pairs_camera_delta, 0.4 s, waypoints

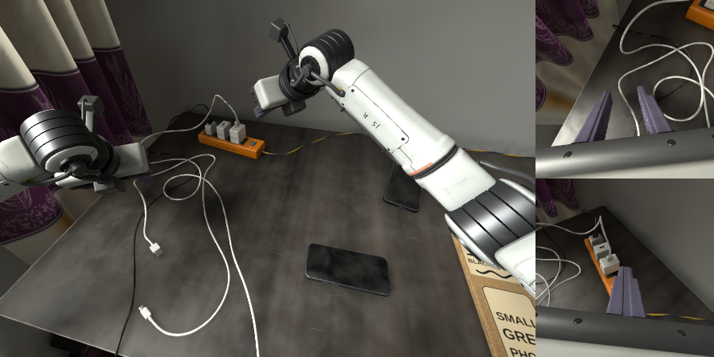R -18 -160 593, -39 4 92, 85 -37 38, 0. L -297 10 552, -17 21 96, 95 -21 22, 44. Base. Head 5 44. Camera 435, 0 -72 -69

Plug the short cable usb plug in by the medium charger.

R: position x=+0 y=+0 z=+1 | L: position x=-1 y=+2 z=+6 rotation rx=+0.1 ry=+0.1 rz=+0.1 | base forward=+0 left=+0 turn_left=+0.0 | head pan=+0.0 tilt=-0.1
